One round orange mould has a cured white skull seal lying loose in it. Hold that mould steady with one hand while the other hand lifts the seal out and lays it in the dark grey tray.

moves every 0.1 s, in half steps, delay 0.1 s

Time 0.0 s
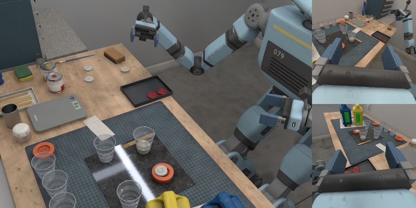C541 R493688572502507400403477497094e563755627 L589675450408507540540503592094e686754414

hold
L498500500
L486502500502500498500e492496495
L466506498504500496500e485490490
L446512498506500497500e476486485
L426518500509500495500e468480480
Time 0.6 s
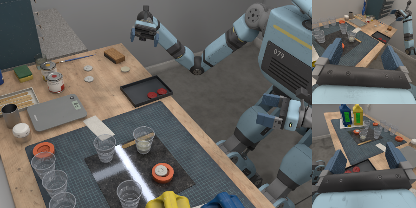C541 R493688572502507400403477497094e563755627 L586676450409508540540501592094e684753413

L407528502509500491500e459472475
L393538502509498489500e455464473
L385550503507496489500e451458470
L381562503503494488500e449452468
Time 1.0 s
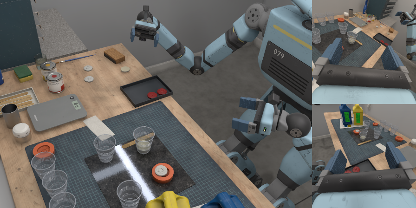C541 R493688572502507400403477497094e563755627 L566682451409510540539492592094e676747408

L381574499499492488500e449448466
L388584491495490487500e453444469
L399588483493490487500e457444471
L412588474489490489500e461444471
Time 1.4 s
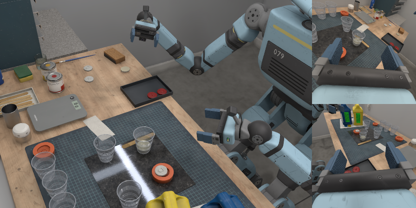C541 R493688572502507400403477497094e563755627 L540697451408519535533489594094e664736401

L425584467487490490500e464446476
L440574461487490492500e472450479
L454562461489492495500e480458484
L466548464490494497500e483466488
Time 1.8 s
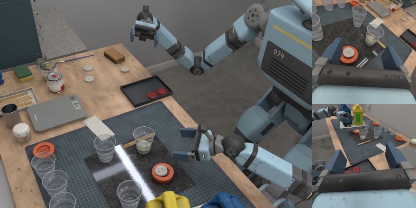C541 R493688572502507400403477497094e563755627 L523715444408528526526495596094e657724396

L479532471492496497500e489476491
L490518483e495486493
L497506494498498500500e498496498
hold
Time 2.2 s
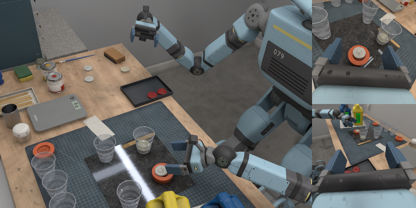C541 R493688572502507400403477497094e563755627 L518723438407531522523499597094e654719394

hold
R500500496500500500460 L502502500
R502502482504500498500 L504504496
R504504462508502499500 L505510492
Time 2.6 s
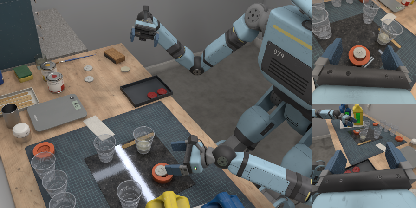C541 R493688571502507400403477497090e563755626 L518723438407531521522500597094e654719394

R506506432514504498500 L494526497
R508510408519504494500 L482542502
R509514398521504494500e479490473 L477548505
R510516396521506494500e478490465 L477546505
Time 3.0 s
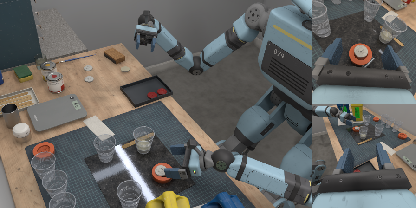C541 R494690557500517401402480496054e561753624 L516729437407530521522500597094e654721395

R512518397523506495500e476486463 L481538504
R511520399523504495500 L486532502
R509520398521504496500 L490528503
R509522398521506496500 L492522503
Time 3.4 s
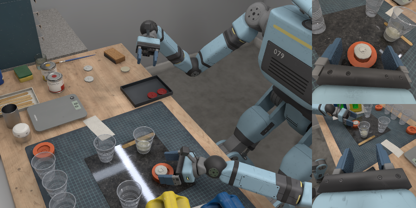C541 R497694535498533406401485497054e555750617 L512737438407530521522500597094e651724399

R509522398521506494500 L494514501
R511524399523506495500 L498508500
R511526399523504495500
R509526400521504494500
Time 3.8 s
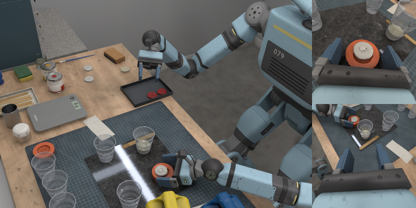C541 R498698515496546411401488498054e550746605 L511741439407530521522500597094e650726400

R509526400521506494500
R511528399523506495500
R511530399523506495500
R509530400523506495500
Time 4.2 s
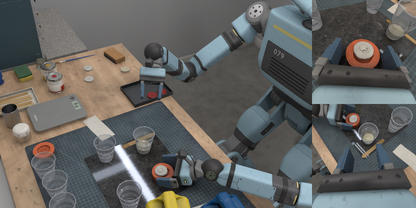C541 R501705490495562422400493501054e545741590 L511741439407531521522500597094e650726400

R511532403523504495500
R511534403521504494500
R511534401521506496500
R511536403521506496500
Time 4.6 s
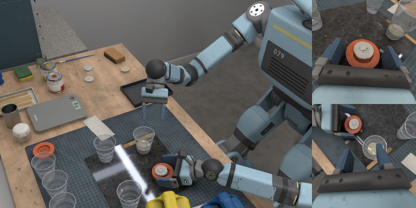C541 R503712469496575434400497503054e544734572 L511741439407531521522500597094e650726400

R510538409521504494500
R510538415519504496500e508454428
R508534428
R506530444
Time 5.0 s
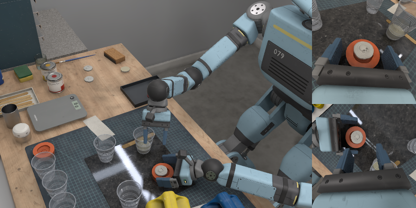C541 R505720448496584446400500506054e546724555 L511741439407531521522500597094e650726400

R504522462500500500500 L498500502
R502512478
R501506490 L500500500
hold
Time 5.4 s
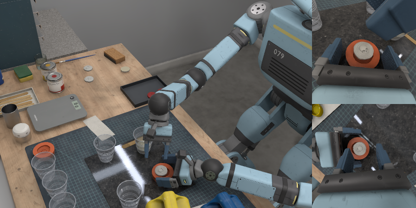C541 R506725439496585447400500507054e549721548 L510741439407530521522500597094e649726400

hold
hold
R505514494 L500500500500500500479
R512526487
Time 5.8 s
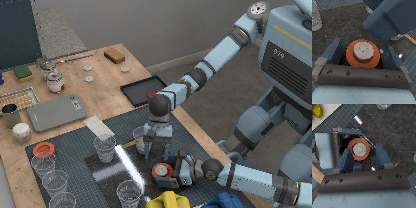C541 R506726439496585447400500507054e549721548 L511741439407530521522500597094e650726400

R518540484
R518546482
R514544483
R509536489 L500500500500500498495
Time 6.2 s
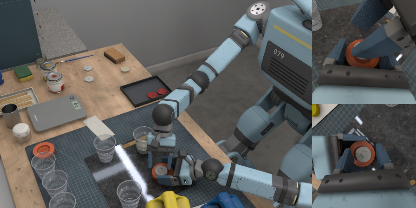C541 R510735435496585447400500507054e552724547 L511741439407530521522500597077e650726400

R505526494
R502514498 L500500500500500500500
hold
R500502500
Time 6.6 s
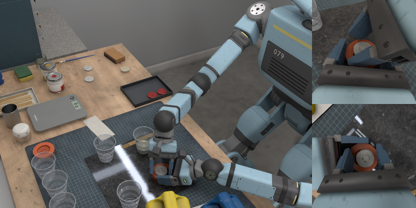C541 R511739434496585447400500507054e554726546 L511741439407531521522500597077e649725400

hold
hold
R500500500500500500494
hold
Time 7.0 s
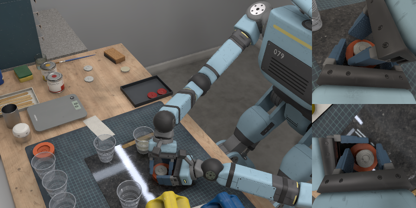C541 R511740434496585447400500507054e554726546 L511741439407531521522500597077e649725400

R500500500500500500494
hold
R500500500500500500494
hold
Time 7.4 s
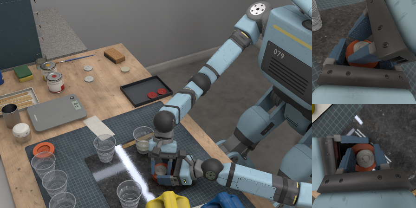C541 R511740434496585447400500507043e554726546 L511741439407531521522500597077e649725400

hold
hold
R500488500500500500494
R498472504e486486502
R493450511
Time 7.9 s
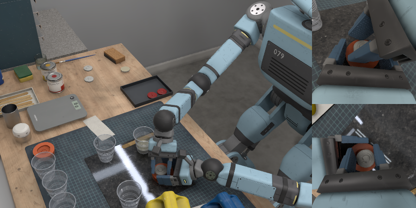C541 R511738434496585447400500507043e554726546 L511741439407531521522500597077e649725400

R489432523
R491424541500500498500
R493428562
R493442582500506500500
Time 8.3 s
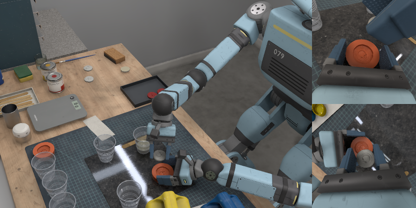C541 R509723441496585447400500507043e549723549 L511741439407531521522500597077e649725400

R494458592500510500500e477526564
R493474598502516498500e482530568
R491482602502522498500e495538562
R488490603500524500500e519552544
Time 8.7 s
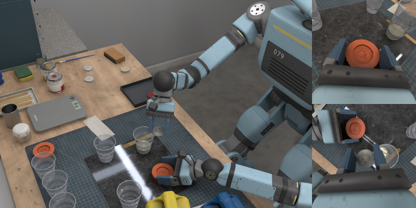C541 R507714462491585448401500517043e545728562 L511741439407531521522500597077e649726400

R484496603500524500500e537560528
R482502603502524498500e540556523
R480504602502524498500e536550524
R478508602502524500500e531544528
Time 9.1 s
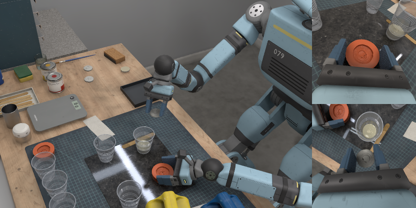C541 R504713484482585450406500534043e551740570 L511741439407531521522500597077e649725400

R476512604502524500500e529540531
R474514604500524500500e524536535
R474514602500524500500e522532539
R472518602502524500500e520528540
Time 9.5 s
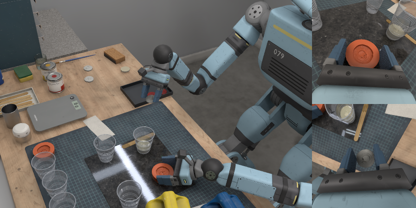C541 R499715507473584453414500550043e557749577 L511741439407531521522500597077e649725400

R470520601502526500500e518526540
R469524599500524498500e517524542
R467526599500524498500e517522544
R467526597502524500500e525522527
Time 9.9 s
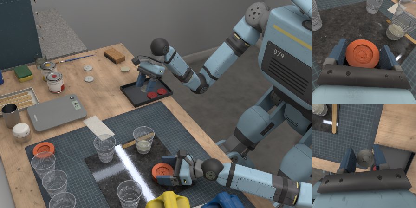C541 R492719529466585459424501565043e561755586 L511741439407531521522500597077e649726400

R467528595502524502500e537524494
R466532589502524500500e542522466
R469536581502522500500e539516454
R475536566502514500500e533510453
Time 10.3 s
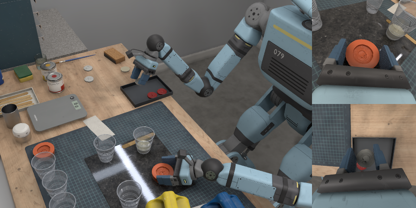C541 R486725547460585465435500576043e568760586 L511741439407531521522500597077e649725400

R480534550e527504461
R488526531e517504478
R494520515500502500500e511504495
hold
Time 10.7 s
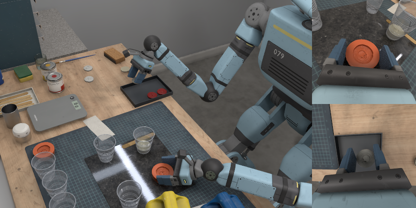C541 R482732559457585468440500580043e574761578 L511741439407531521522500597077e649725400

hold
hold
R507512495
R511524491
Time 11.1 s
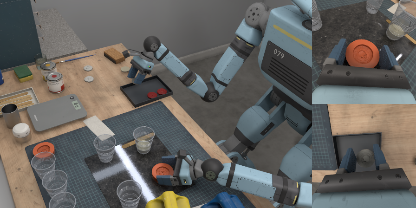C541 R482733559457585468441500580043e575761578 L511741439407531521522500597077e649725400

R513536489
R513546489
R511544493
R504534496
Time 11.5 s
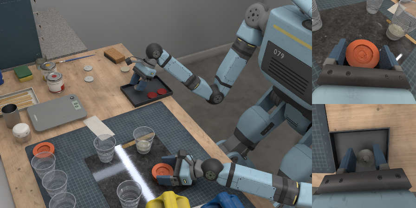C541 R484742557457585468441500580043e581765578 L511741439407531521522500597077e649725400

R502522498e511508509
R502514500
hold
hold
